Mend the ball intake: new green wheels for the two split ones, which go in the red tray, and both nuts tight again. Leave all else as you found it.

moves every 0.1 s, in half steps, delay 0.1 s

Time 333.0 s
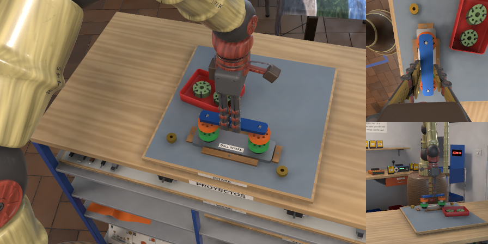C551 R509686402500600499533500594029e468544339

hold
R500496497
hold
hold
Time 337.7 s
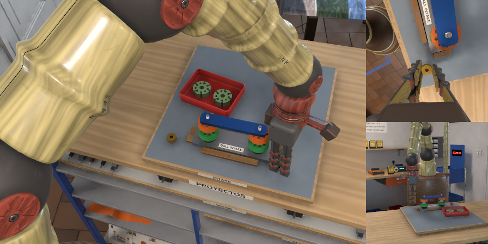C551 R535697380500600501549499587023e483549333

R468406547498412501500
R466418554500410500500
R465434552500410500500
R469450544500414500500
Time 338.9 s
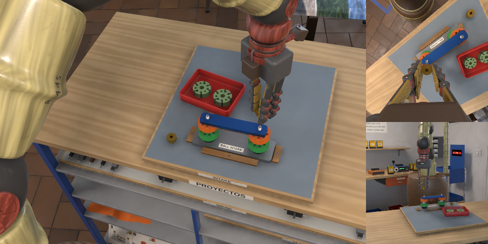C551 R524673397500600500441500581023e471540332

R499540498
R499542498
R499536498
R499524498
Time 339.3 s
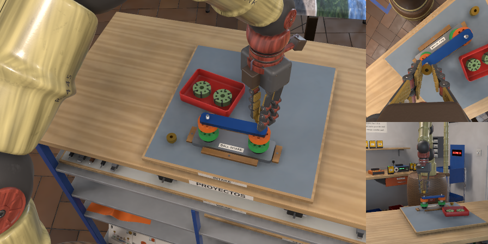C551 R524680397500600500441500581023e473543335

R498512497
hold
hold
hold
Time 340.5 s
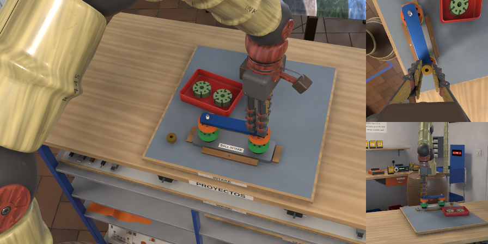C551 R524684397500600500565500576023e474545336

R499498498501626502500
R499498498500626500500
R499498498500628500500
R499498498501628502500
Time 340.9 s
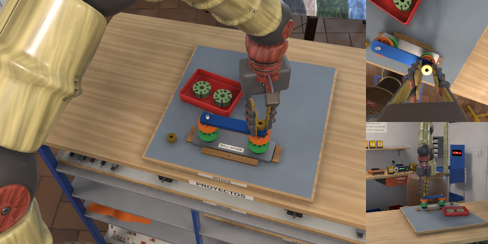C551 R524684397500600500600500498023e474545336

R499498498503628500500
R499498498502626499500
R499498498500626500500
R499498498501628502500
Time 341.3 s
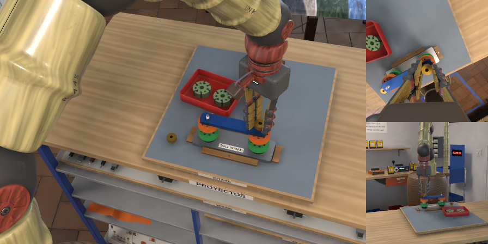C551 R524684397500600500561500421023e474545336

R499498498503628500500
R499498498502628499500
R500498500500626500500
R500498500501626502500
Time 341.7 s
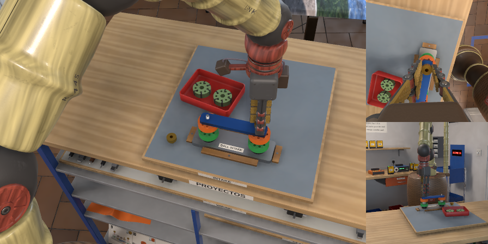C551 R524684397500600500476500403023e474545336

R499498498503628500500
R499498498502628499500
R499498498500628500500
R499498498500628500510
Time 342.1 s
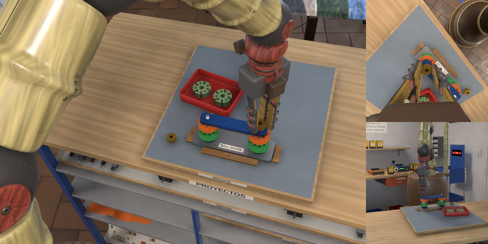C551 R524684397500600500409500458023e474545336

R500498497502628499500
R500498497502618499500
R499498498500576500500
R499496498500524500500
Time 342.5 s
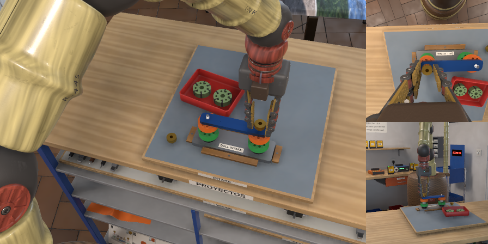C551 R524684397500600500408500540033e474545336

R499496498500456500500
R499496498500404500500
R499496498500378500500
R499496498500374500500
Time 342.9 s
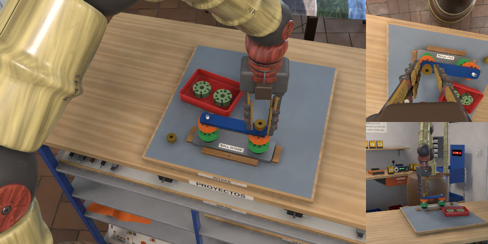C551 R524684397500600500400500503033e474545336

R499496498500374500500
R499498498500372500500
R499498498500372500500
R499498498499372498500
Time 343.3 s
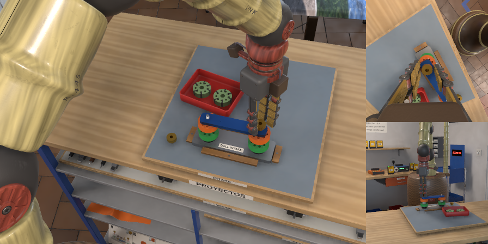C551 R524684397500600500435500424033e474545336

R499496498499374498500
R498496497500374500500
R499496496500374500500
R500498497500372500500
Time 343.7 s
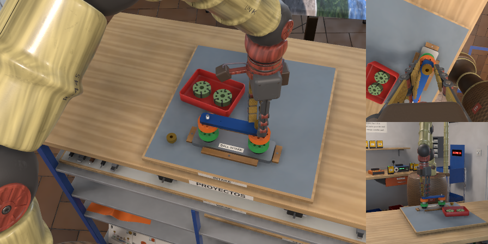C551 R524684397500600500518500402034e474545337

R499498498500372500500
R499498498500374500500
R499496498500374500500
R499496498499372498500
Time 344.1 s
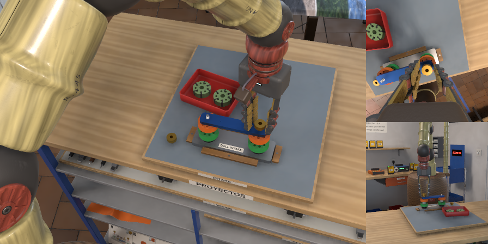C551 R524684397500600500588500452033e474545336

R499496498499372498500
R499496498500374500500
R499496498500374500500
R499498498500372500500
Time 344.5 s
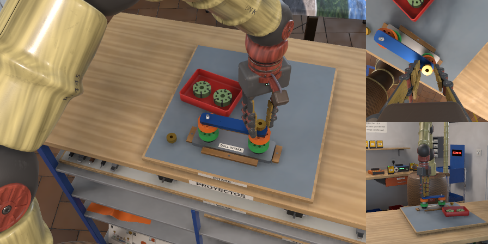C551 R524684397500600500592500539033e474545337

R499498498500372500500
R499496498500374500500
R499496498502374499500
R499496498502372499485
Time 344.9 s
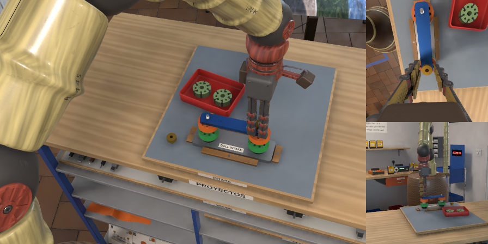C551 R524684397500600500527500596033e475545337

R499498498500372500500
R499496498499382498500
R499498498499424498500
R499496498500468500500
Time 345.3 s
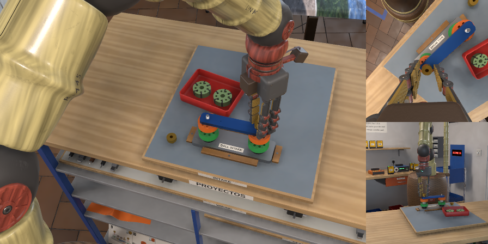C551 R524684397500600500446500584031e474545337

hold
hold
hold
R500496497502500499493
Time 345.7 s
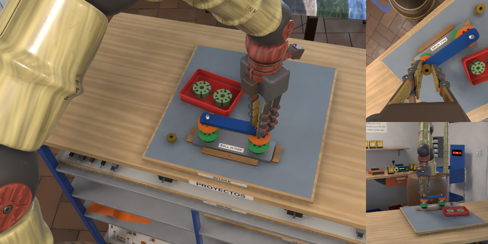C551 R524684397500600500441500581023e474545337

R500496497502500499504
hold
hold
R499496498500550500500
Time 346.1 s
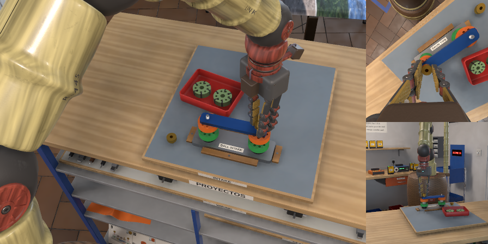C551 R524684397500600500441500581023e474545336

R498496497500600500500
R498496497501626502500
R498496497501626502500
R498496497501628502500
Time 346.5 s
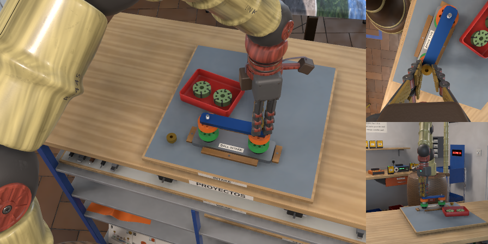C551 R524684397500600500503500600023e474545336

R498496497500628500500
R498496497500628500500
R498496497501626502500
R499496498503626500500
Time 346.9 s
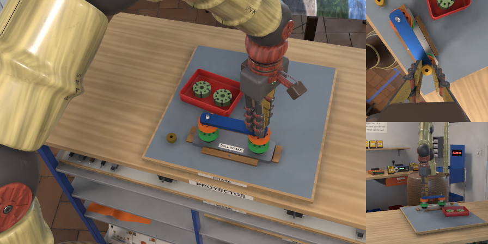C551 R524684397500600500580500560023e474545336

R499496498500628500500
R499496498500628500500
R497496500500626500500
R497496500503626500500
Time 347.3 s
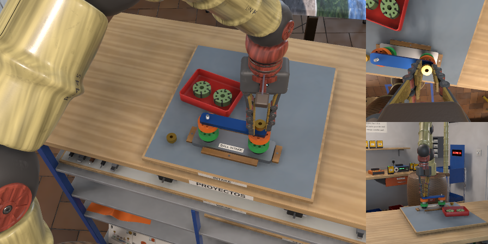C551 R524684397500600500597500475023e474545337

R497496500503628500500
R497496500501628502500
R497496500501628502500
R499496498501628502500
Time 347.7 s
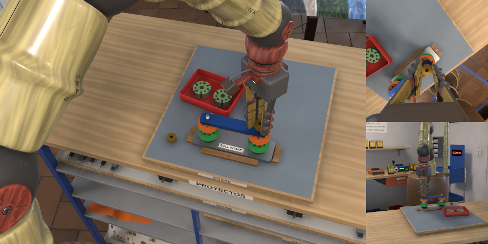C551 R524684397500600500542500409023e474545337

R499496498502626499500
R499496498502626499500
R499496498502628499500
R500496500503628500500
